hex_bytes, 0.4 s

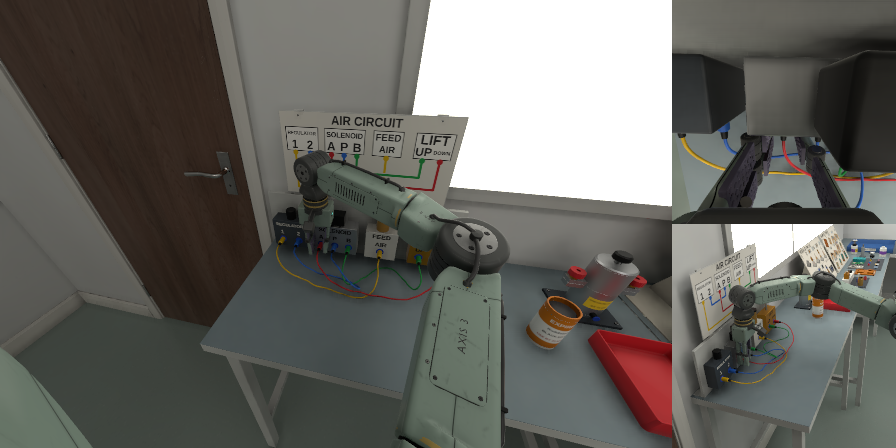R -50 449 556, 1 100 7, 98 0 -19, 26. Base. Camera 517, 0 55 83, 100 0 0

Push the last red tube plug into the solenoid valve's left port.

7027FC68A8988FB80DC83800800800
